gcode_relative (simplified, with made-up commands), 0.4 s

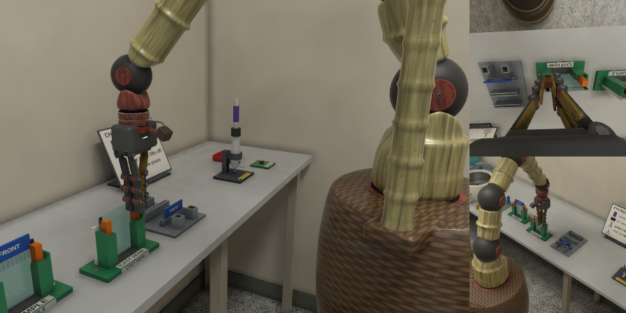R 478 362 926, 0 0 -100, -37 93 0, 12. Camera -266 746 1266, 71 -64 -28, -67 -75 1

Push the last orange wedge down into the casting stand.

G91 G1 X0.0 Y0.0 Z0.0 A0.0 B0.0 C0.0 S22.5
